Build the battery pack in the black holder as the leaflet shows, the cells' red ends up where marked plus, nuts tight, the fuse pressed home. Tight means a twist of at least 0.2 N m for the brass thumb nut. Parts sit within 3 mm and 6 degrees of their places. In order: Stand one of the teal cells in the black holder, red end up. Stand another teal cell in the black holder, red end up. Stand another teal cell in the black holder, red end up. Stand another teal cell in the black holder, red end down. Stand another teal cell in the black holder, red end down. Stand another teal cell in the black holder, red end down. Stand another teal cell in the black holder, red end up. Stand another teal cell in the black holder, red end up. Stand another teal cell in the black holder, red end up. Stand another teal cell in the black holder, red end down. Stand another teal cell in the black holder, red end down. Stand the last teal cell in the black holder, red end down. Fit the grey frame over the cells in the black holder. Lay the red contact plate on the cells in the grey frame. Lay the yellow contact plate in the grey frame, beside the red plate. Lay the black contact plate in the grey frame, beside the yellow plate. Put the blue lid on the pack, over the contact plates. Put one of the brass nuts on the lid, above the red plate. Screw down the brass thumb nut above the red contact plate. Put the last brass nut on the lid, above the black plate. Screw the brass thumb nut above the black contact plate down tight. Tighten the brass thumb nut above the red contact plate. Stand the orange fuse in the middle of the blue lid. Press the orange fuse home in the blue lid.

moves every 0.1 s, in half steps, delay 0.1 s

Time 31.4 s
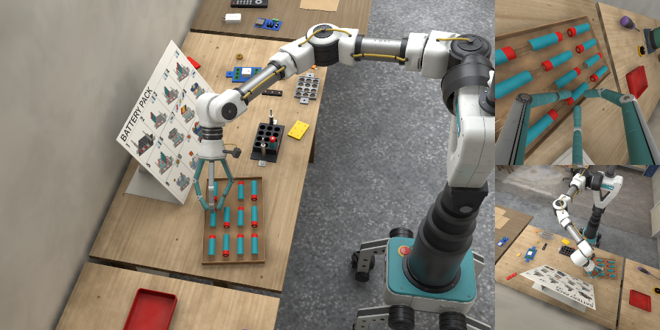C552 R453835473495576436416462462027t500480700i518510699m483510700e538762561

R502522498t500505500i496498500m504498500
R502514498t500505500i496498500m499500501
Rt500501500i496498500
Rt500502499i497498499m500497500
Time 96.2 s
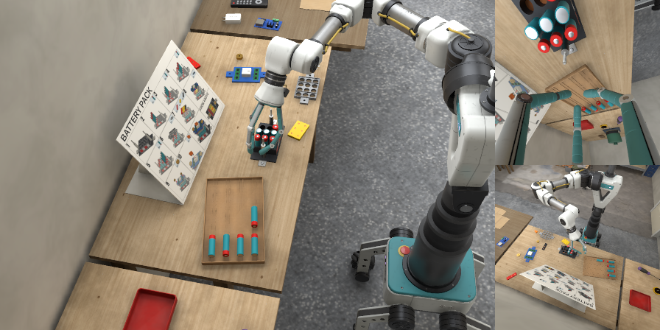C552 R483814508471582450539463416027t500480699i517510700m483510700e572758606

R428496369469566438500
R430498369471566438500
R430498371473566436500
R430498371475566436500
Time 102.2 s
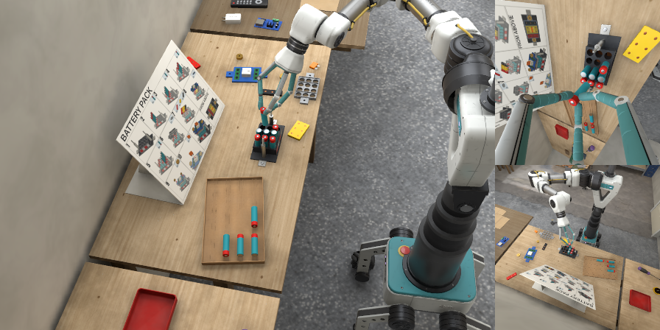C552 R494803541455583468579520442013t500484699i508505698m489508699e599753620

R509502511508492505500
hold
R502498498
hold
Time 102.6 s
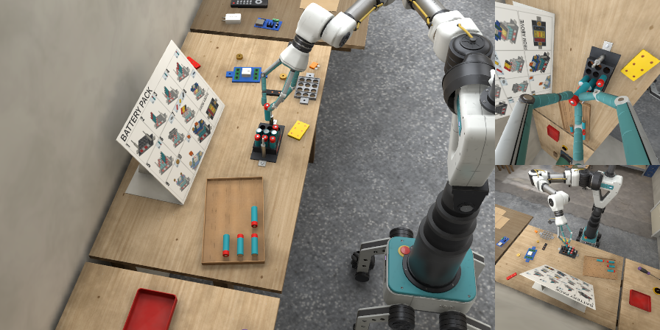C552 R496805545453583470581528449013t500484699i508505698m489508699e604753621

R500500498500498500500i499499499m507490496
R500516498496486500500
R498534500494476500500
R498556500494476502500
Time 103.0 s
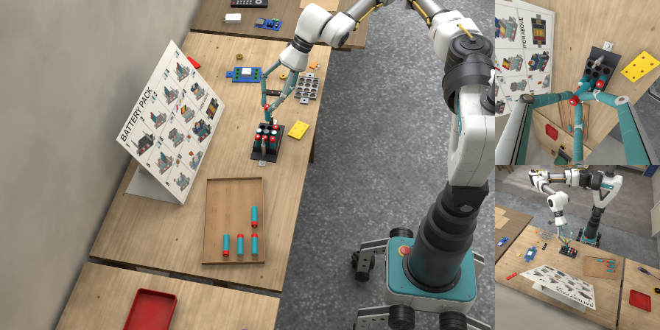C552 R496806545454583468583528452013t500484699i508505697m489508699e604753621

R500568500496482502500
R502568500
R502560498
R502540498
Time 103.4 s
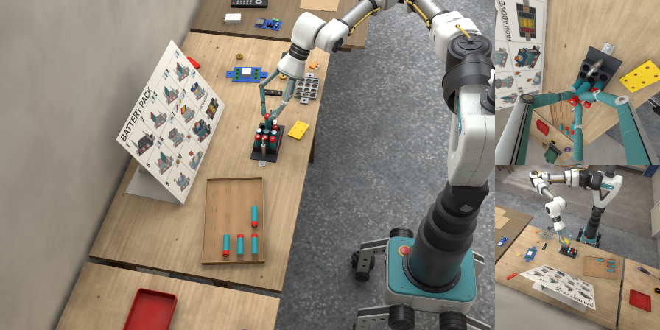C552 R496817545457582462588527460013t500484699i508505697m489508699e605756621

Ri500499500
hold
hold
hold
R502498498
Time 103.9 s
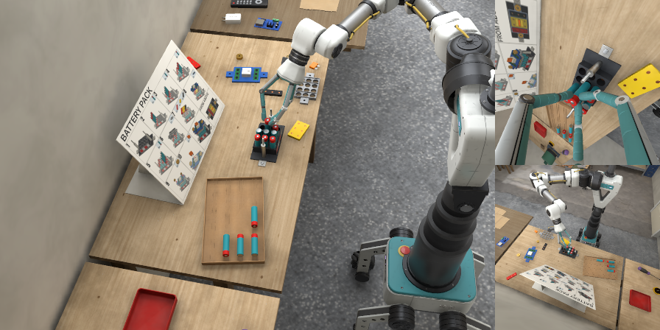C552 R496821545457582461588527460013t500484699i509505698m489508699e605758621

R504500500498500502500
R504502500498500504500
R504504500
R502506498
R502510496
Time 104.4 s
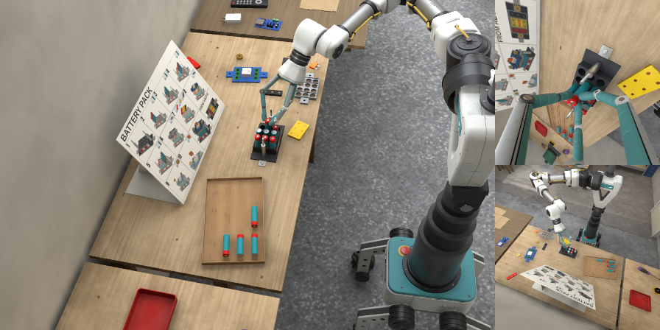C552 R496822545456581461587528460013t500484699i509505698m489508699e607759622

R502512496
R502512496
R502512498
R502512498
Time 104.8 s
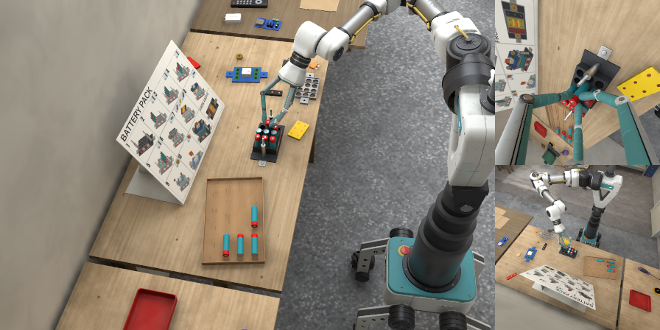C552 R496824545456581461587528460013t500484699i509505698m489508699e607759621

R502512498
R502512498
R502510498
hold
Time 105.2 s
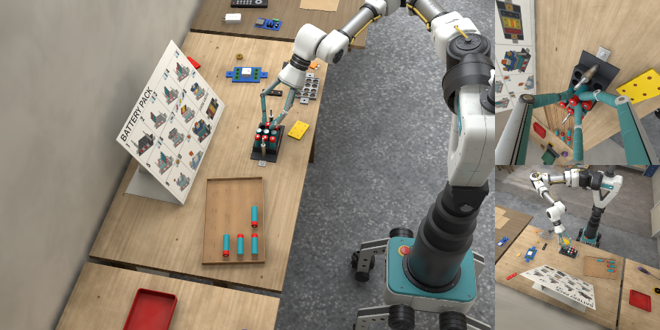C552 R496826545456580461587529460014t500484699i509505698m489508699e607760621

hold
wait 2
Rt500504498m504495498
Rt500501500i500500501m501500500
Rt500499500i501501500m499500500
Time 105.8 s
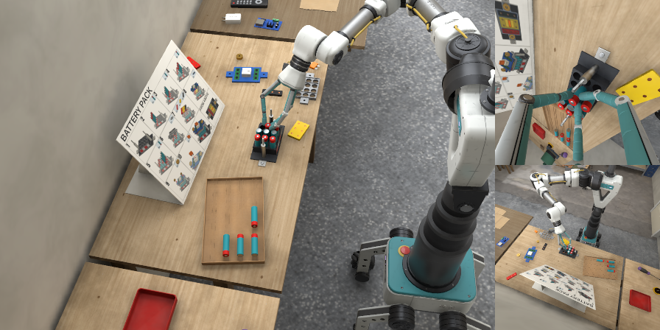C552 R496827545456581461587528460014t500484699i509505698m489508699e607760621

Rt500498500i502501500m499501500
Rt500498500i502501500m498501500
Ri502501500
R504484498498502498500
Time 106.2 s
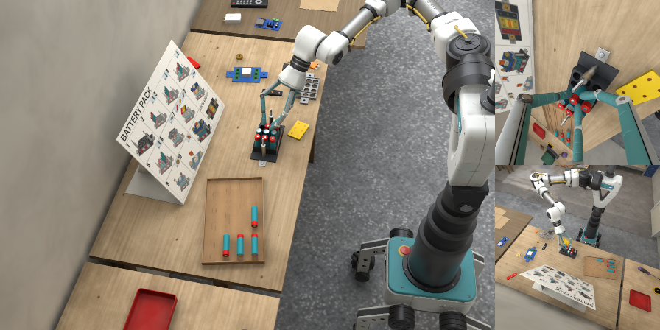C552 R496827545456581461587528460018t500481699i510506698m487509699e607760621

R508458499498504498500t500501500e508480503
R507432479491514489500t500499500i502501500m498501500
R500418446480530475500i504503501m497501500
R489426407467548458500i505503501
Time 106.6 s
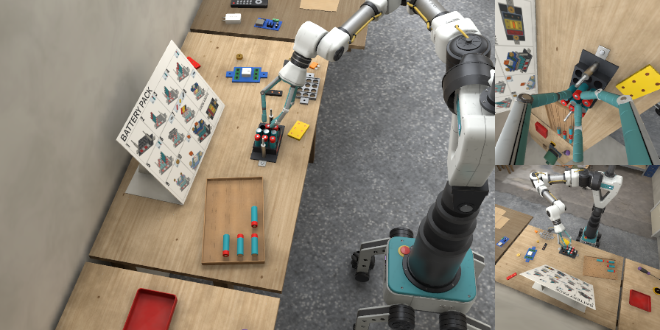C552 R497822545456581461586526457020t500481699i512506698m486510699e607758622

R479448379458560445500m498500500
R476470363455570437500e383494456
R474486358457574433500i501501501e378496447
R473492354459576431500e379498437
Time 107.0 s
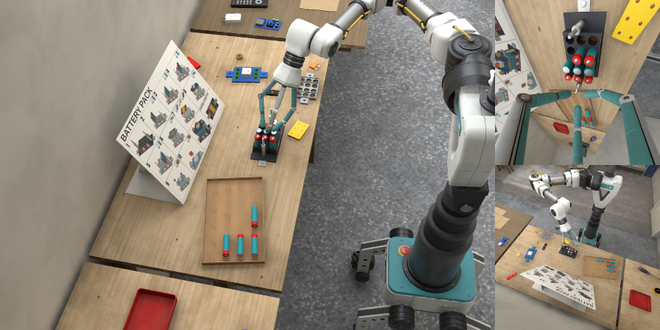C552 R495813528465582455572493431027t500480700i516509699m483510699e592756617

R473496354461576429500e382502428
R473498352464578426500e388504424
R475500351466578426500e392506416
R475504353470578424500e397506411
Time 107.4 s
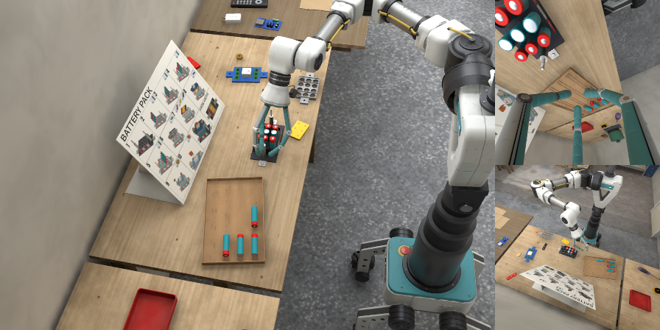C552 R491812504478583449527455415027t500480700i517510700m483510699e572756606

R475512355474576424500e405510407
R475524357476574424500e410516400
R476538359480572423500
R476552363482570425500
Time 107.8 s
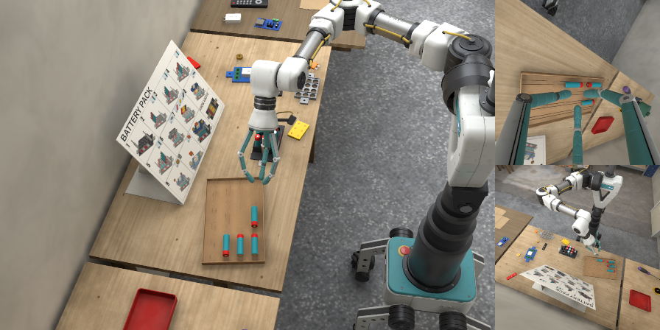C552 R487814480491582443468443424027t500480700i517510700m483510699e555757590

R476562369487566427500
R480564385489558435500e449538402
R485558407494546446500
R489540435495532464500
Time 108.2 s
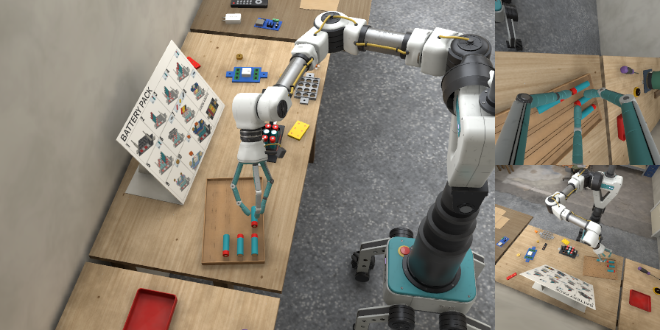C552 R484824459502578438423461449027t500480700i517510700m483510699e543763573

R497524462499518480500
R499508484
R502500496500504498500
R502498498
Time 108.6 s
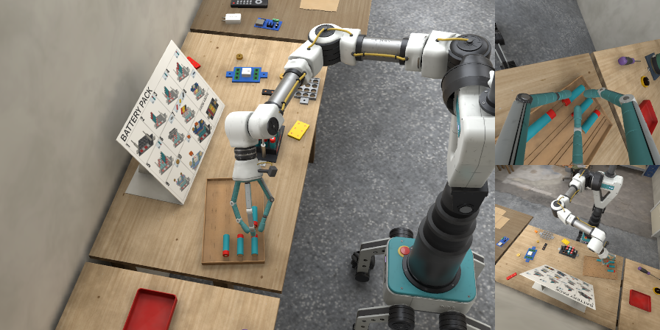C552 R483829450506576436412474461027t500480700i517510700m483510699e540765565

hold
R502502498
R502514498
R502528498
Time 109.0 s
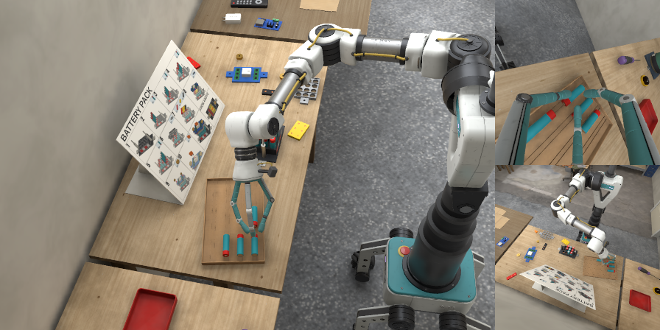C552 R483829450506576436411474462027t500480700i517510700m483510699e540765565

R502538498
R502540498
R502536498
R504532498t500503500i497498500m502498500
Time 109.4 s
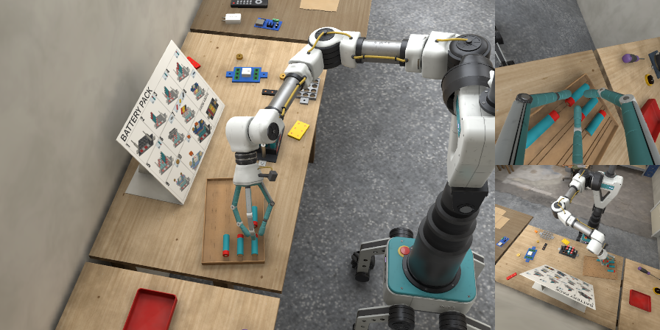C552 R483834450506576436411474462027t500480700i517510700m483510699e541769565

R504524498t500505500i495497500m504497500
Rt500505500i495497500
Rt500498501i499499500m501500500
Rt500503499i493496498m505497498
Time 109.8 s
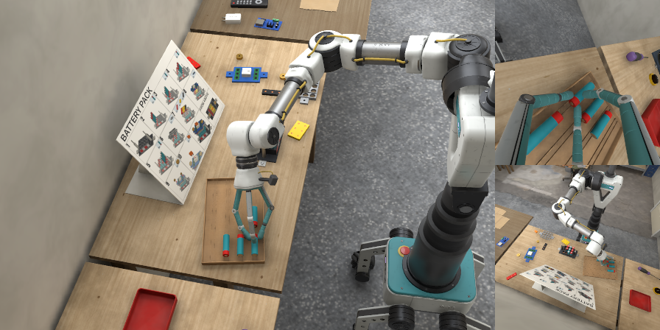C552 R483838450505576435411474462021t500485699i515509700m485509700e541771564

Rt500506497i490494496m509495496
R502506498t500506498m508495497
hold
Ri489494497
Rt500507498i488493496m509494497
Rt500508497i486492495m510493496
R502494498t500509497i485492495m511492496
R502472498e498480504
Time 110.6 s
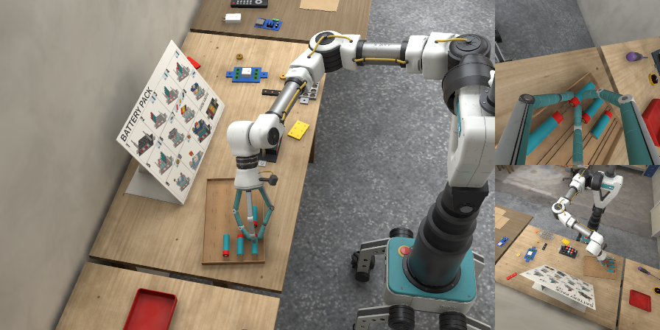C552 R483838450505576435411474462019t500486699i515508699m487508699e541771564

R502448502502504498500e497466508
R503426510504506494500i492494498m513492495
R504414526505516486500t500506499i501500501m509493497
R502404548506528473500t500506498i504501501m508492496
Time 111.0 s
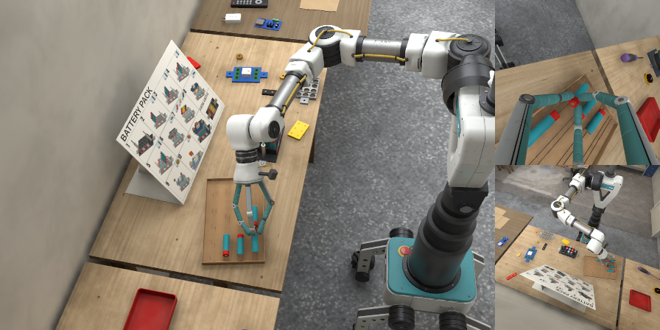C552 R483831451506576436410476464013t500486698i507504697m488509699e541767565

R503398570507540461500i502501501m506491497
R504396584509546453500m506490497e520430549
R505400594512552447500t500504499i498499499m502494498
R505408600514558443500
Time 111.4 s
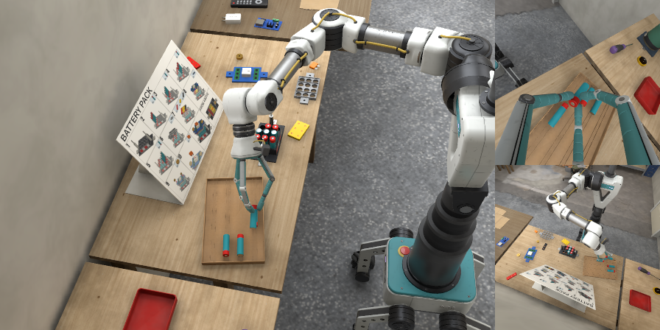C552 R483815463508578437401497484015t500486699i510505698m488509699e543757572

R506422608516564439500
R507438618517570437500t500504499
R507458626521574432500e533450544
R508476630523576430500e533458540
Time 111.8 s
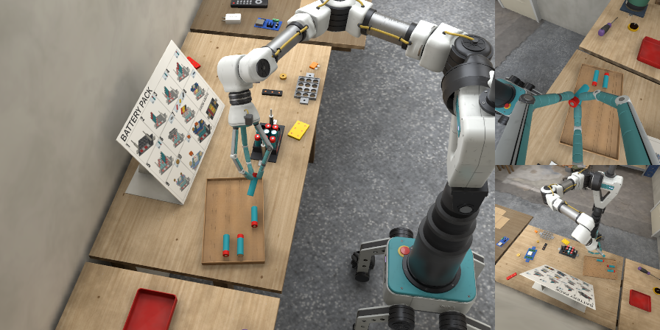C552 R484803481512579441407530521014t500485699i508504697m486509699e547747580

R506488632525578430500e531462534
R506494634527580432500e528466530
R506496634529582432500e526470526
R506498632529582434500e522472520
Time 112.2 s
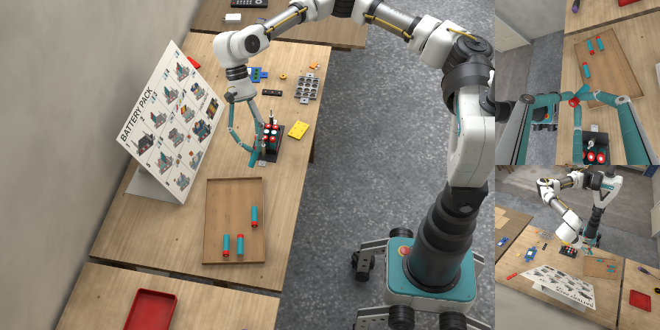C552 R485801504518581445444555562014t500485699i508504697m486509699e553740586

R506502634531582434500
R506506632531582436500
R508510632533580437500i499500500m506494498
R507512628534578439500t500505499i498500500m507493498
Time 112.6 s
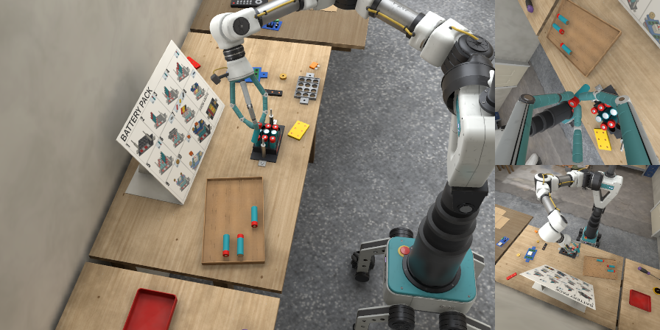C552 R486802526524582448500553585014t500485699i508504697m486509699e556735590

R506512612532568447500t500506498i497499499m508493497e498492494
R506510588527556458500e495492492
R504504558520538472500
R504502530
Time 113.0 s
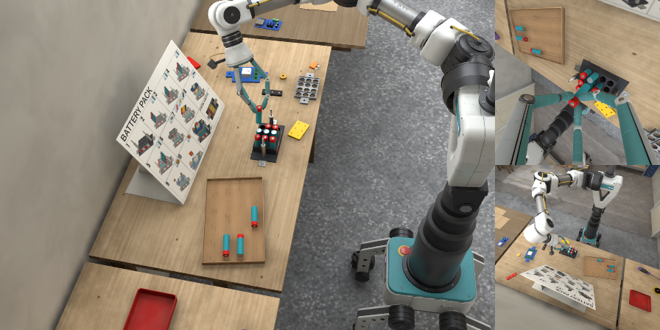C552 R487805544529583452545533583013t500486699i508504697m487509699e557734591

R503498510506508494500
R502498502
hold
hold
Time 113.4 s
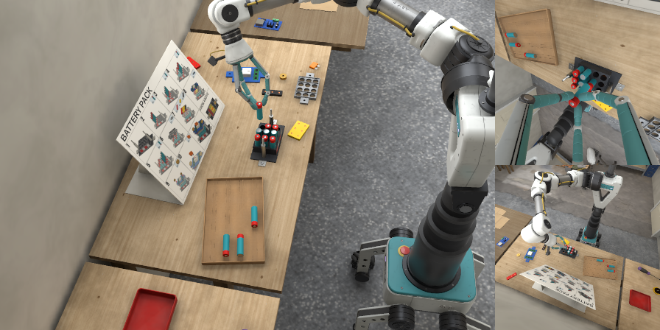C552 R487805547530583453551528581013t500486699i508504697m487509699e557733590

R504518496
R506540496
R506562496
R504572498
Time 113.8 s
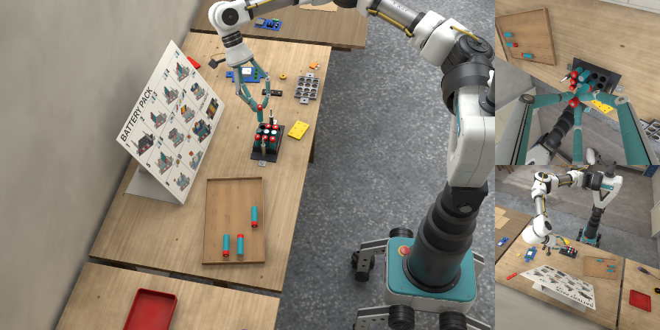C552 R488809547530583453551528582013t500486699i508504697m487509699e557734590

R502568498
R502558498500500502500e492530497
R502538496e492518495
hold
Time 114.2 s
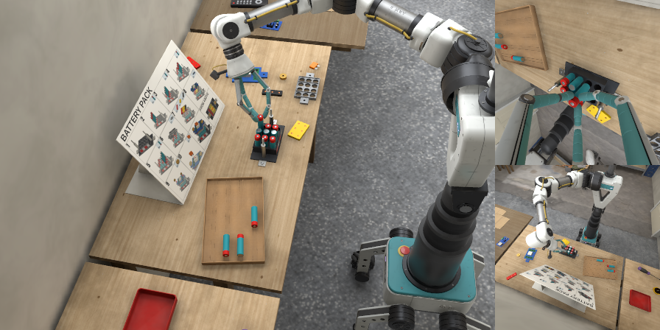C552 R488819547530583453551528581013t500486699i508504697m487509699e556740591

hold
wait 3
R502498500
R502502500
R502506500500502498500
